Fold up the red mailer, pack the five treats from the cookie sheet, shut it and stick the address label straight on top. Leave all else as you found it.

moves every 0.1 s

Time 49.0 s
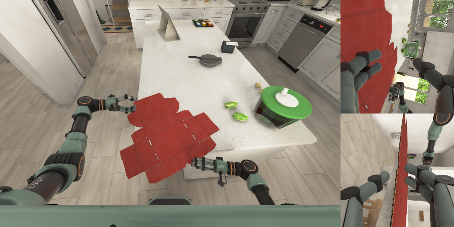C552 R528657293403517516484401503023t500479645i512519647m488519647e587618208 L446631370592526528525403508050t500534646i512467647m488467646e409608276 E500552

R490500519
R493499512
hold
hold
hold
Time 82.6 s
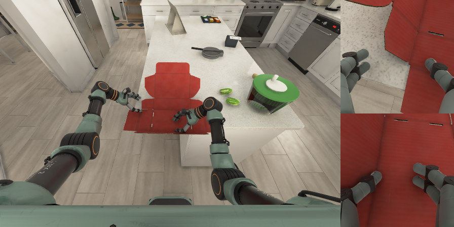C552 R507648345431572502492489599050t500466646i512533647m488533646e549620265 L448646382568570522524507403090t500554645i512447647m488447646e421599291 E500552

hold
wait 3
Rt500500499
Rt500501500
hold
hold
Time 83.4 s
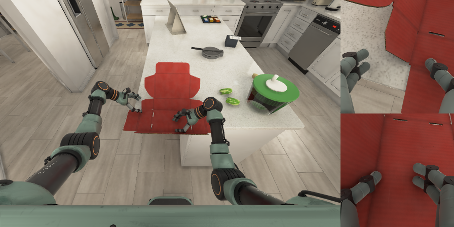C552 R507648344431572502492489599050t500466646i512533647m488533646e549620264 L448646382568571522523507403090t500554645i512447647m488447646e421599290 E500552

R496499509
R491498519
R489498523500499500500
R489499522
R493504513
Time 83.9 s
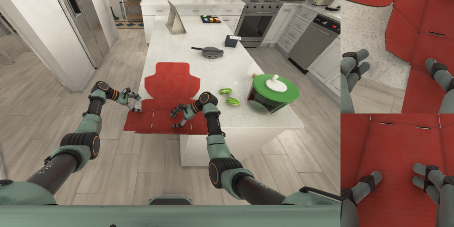C552 R503648354431572501491490599049t500466646i512533647m488533646e547615273 L448646382567571522524507403090t500554645i512447647m488447646e421599290 E500552

R498508503
R501509497m500502501
hold
R501509499t500499500
Rt500498500m500501501
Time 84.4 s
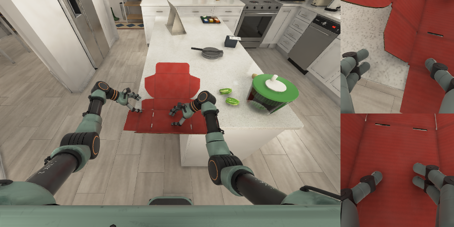C552 R502648356430571502492489599049t500467645i512533647m488532646e547614276 L448646383568570522524507403090t500554645i512447647m488447646e421599292 E500552

hold
L498499499
Rt500499501m500503501 L499500497
L514503493500505501500
Rm500504502 L530505489500510500500
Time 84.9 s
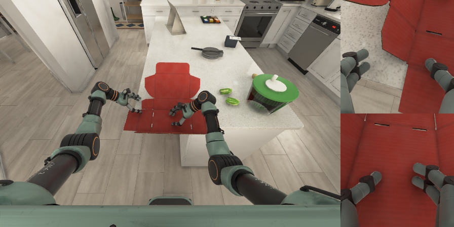C552 R502648356430572502492489599049t500466645i512533647m488532646e547614276 L450646381568571520521508402090t500554645i512447647m488447646e422600291 E500552

L523500483500511500500
L507494477500510500500
Rm500505502 L497491474500509500500
L497491473500508500500
L504491469499509500500
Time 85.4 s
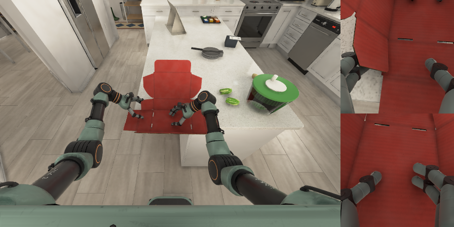C552 R502648356430572502492489599049t500466645i512533647m488531646e547614276 L455644369570571508503508400091t500554645i512445646m488447646e423606285 E500552

Rm500506501 L513491465499511500500
L522495470500509500500
Rm500507501 L529499478500506499500i500503500
L531501490499504499500
L531501500i500504500
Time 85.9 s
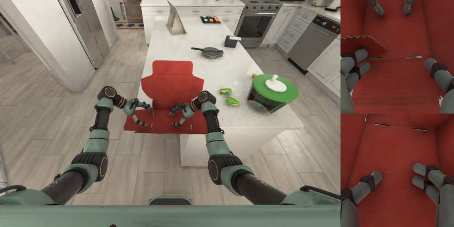C552 R502648356430572502492489599049t500467645i512533647m488532646e547614276 L466642355571571499490508401090t500554645i512446646m488447646e428613278 E500552

L530502504i500503501
Rm500507502 L527502504
L516500503
Rt500498501 L502499502
Rm500508502 L481499500i500499500
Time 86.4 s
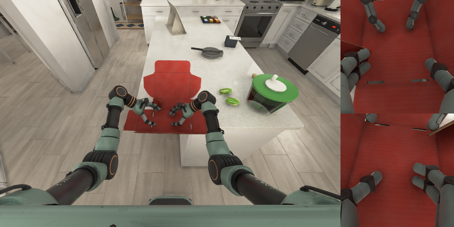C552 R502648356430571502492489599049t500466645i512533647m488532646e546614276 L476642357571571498490507401089t500554645i512449647m488447646e435613280 E500552

L463498498
L455497497i500498500
L453497498
Rt500497500m500509501 L454497498
L458497498
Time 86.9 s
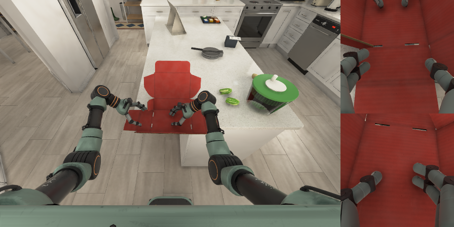C552 R502648356430571502492489599049t500466646i512533647m488532647e547614276 L454641355571571498490508401090t500554645i512448647m488447646e419611279 E500552

L473498499
hold
Rt500497501
hold
hold
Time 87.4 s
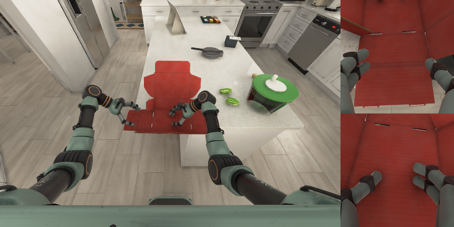C552 R502648356430571502491489599050t500466645i512533647m488534646e547614276 L447641355571571498489507401090t500554645i512448647m488447646e415609278 E500552

L500500500
hold
L499501501
Rt500496501
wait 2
Rm500507502 L488500492500494501500t500508500i500491499m500492500
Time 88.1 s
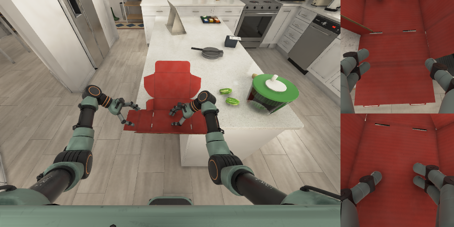C552 R502648356430571502491489599050t500466645i512533647m488534646e547614276 L446641355571571498489507401090t500554645i512448647m488447646e415609278 E500552

L477501483500488501500
L476502475500486500500m500493500
Rt500497501 L484502470500486500500i500497500
L494503467500486500500
L503503468500487499500
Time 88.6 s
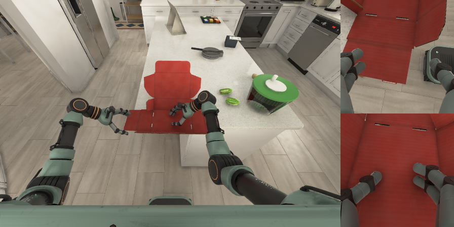C552 R502648356430572502492489599050t500466645i512533647m488534647e547614276 L437642342568572515514508401106t500562645i512439646m488439647e399614256 E500552

Rm500506501 L513503481500490498500
L521504496500494499500
L524505504500496500500
Rm500505501 L523504506500496500500
Rt500496501 L515499512500498500500
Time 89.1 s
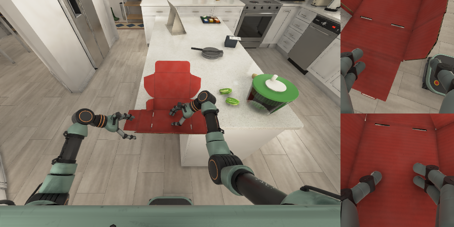C552 R502648356430571502491489599050t500466646i512533647m488534647e547614276 L447644339566571524527508404106t500562645i512439647m488439647e403619247 E500552

Rt500496501m500505501 L507495519500501500500
R501509498 L503494523500503500500
L504494524500503500500
L508495522500506500500
Rm500504501 L513496517500509501500
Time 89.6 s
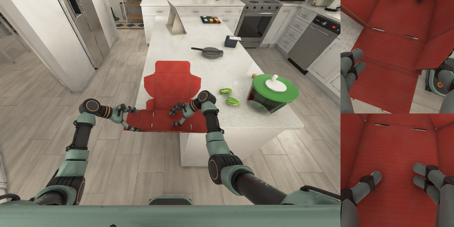C552 R502648356430572502491489599050t500466646i512533647m488534647e547614276 L450641350568570520521507403107t500563645i512439647m488439647e412618261 E500552

Rm500504500 L516496517500511501500t500499501
L519496516500512500500
L529498514500515500500
L538502511500515500500
Rm500503501 L543504506500510500500t500498500
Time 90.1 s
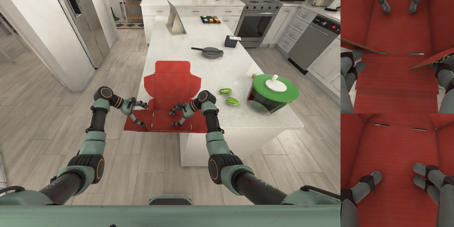C552 R502648356430572501491489599051t500466646i512533647m488534646e547614276 L463641357571570502496507400107t500563646i512439647m488439647e426613277 E500552

L544506501500505501500
Rm500503501 L543507499500502501500
L542507499500502500500
Rm500502501 L531507498
L520507498500499501500
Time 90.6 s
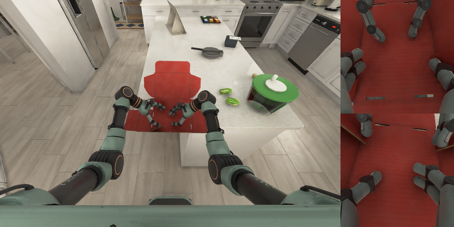C552 R502648356430571502491489599051t500466646i512533647m488534647e546614276 L484644357571571497489507401105t500561646i512439647m488439647e442613279 E500552

L514507498499498502500
L513507498t500501500
L509508498
L505509499
Rt500496500m500501500 L503509500m500499500
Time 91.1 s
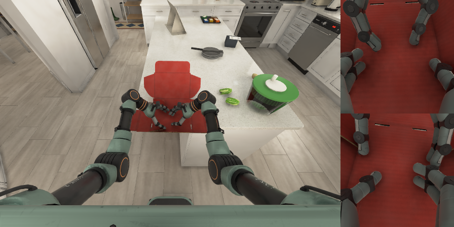C552 R502648356430571502491489599051t500466646i512533647m488534647e546614276 L490648356569572498491506401105t500561646i512439647m488439647e446613278 E500552

L502508500t500501500
L502509499
hold
Rm500500501
hold
R501507498t500490501i500505500m500505501
R501497498t500480500i500514500m500515500 Lm500498500
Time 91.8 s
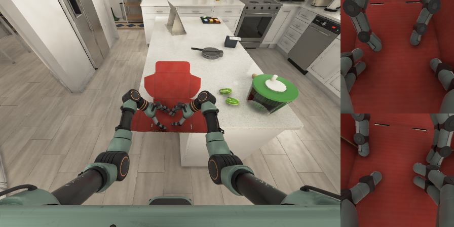C552 R502648357430572502492489599051t500466645i512534647m488534647e547614277 L491649357570572498491506401106t500563645i512439647m488440647e447613279 E500552

R505486498t500470499i500520500m500525499
R524482499499501500500t500478499m500519499
R547486498499502501500t500494500m500508500 Lt500499501
R558490498499503501500t500504501m500499500 Lm500496500
R559491498498503501500t500506501 Lt500498501
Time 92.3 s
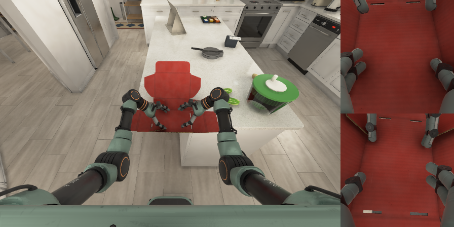C552 R519641355430572503495490599095t500442645i512553647m488555647e559615275 L491648356570572498491506401107t500563645i512439647m488440647e447613278 E500552

R558492498498503501500t500504500
R558493500498504501500
R555498505499508500500 Lm500496500
R552504513499512500500
R541510527499513500500 Lt500498500
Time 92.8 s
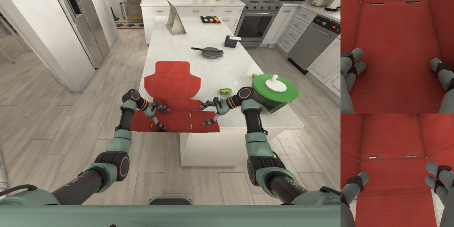C552 R549640357431571510508493599091t500446645i512553647m488553647e582612273 L490648356570572498490506401107t500563646i512439647m488439647e446613279 E500552

R525512542500513500500
R506514549501514499500 Lm500497499
R491514548501513499500
R490509531500509500500
R495503511
